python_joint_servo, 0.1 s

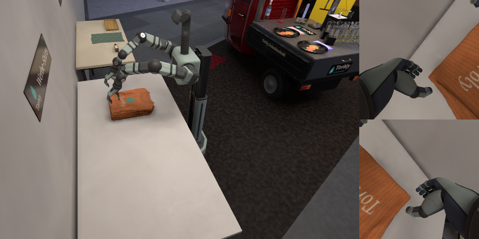R joints 119 8 46 72 46 -13 -22, 632 -97 187, -14 0 -99, 99 1 -14, 45, tips 12 11 104, 18 68 106, 3 68 105, -11 69 102. L joints 119 10 46 73 48 -12 -22, 629 112 187, -16 -1 -99, -99 -1 16, 45, tips 12 -11 105, 18 -68 105, 3 -68 105, -11 -69 102. Torso joints 744. Base. Camera 602 1462 1196, -25 -69 -68, -95 31 5
right.servo_j([2.071, 0.142, 0.795, 1.250, 0.810, -0.218, -0.384])
right.gripper.move(0.045)
right.move_thumb(0.012, 0.011, 0.104)
right.move_index(0.018, 0.068, 0.106)
right.move_middle(0.003, 0.068, 0.105)
right.move_ring(-0.011, 0.069, 0.102)
left.servo_j([2.076, 0.183, 0.804, 1.273, 0.830, -0.214, -0.389])
left.gripper.move(0.045)
left.move_thumb(0.012, -0.011, 0.105)
left.move_index(0.018, -0.068, 0.105)
left.move_middle(0.003, -0.068, 0.105)
left.move_ring(-0.011, -0.069, 0.102)
torso.move(0.744)
base.move(0.000, 0.000, 0.000)

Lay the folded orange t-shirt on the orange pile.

right.servo_j([2.183, 0.215, 0.863, 1.411, 0.911, -0.246, -0.355])
right.gripper.move(0.050)
right.move_thumb(0.012, 0.007, 0.104)
right.move_index(0.018, 0.071, 0.106)
right.move_middle(0.003, 0.071, 0.105)
right.move_ring(-0.011, 0.072, 0.102)
left.servo_j([2.199, 0.245, 0.842, 1.438, 0.909, -0.257, -0.344])
left.gripper.move(0.049)
left.move_thumb(0.012, -0.008, 0.105)
left.move_index(0.018, -0.071, 0.105)
left.move_middle(0.003, -0.072, 0.105)
left.move_ring(-0.011, -0.072, 0.102)
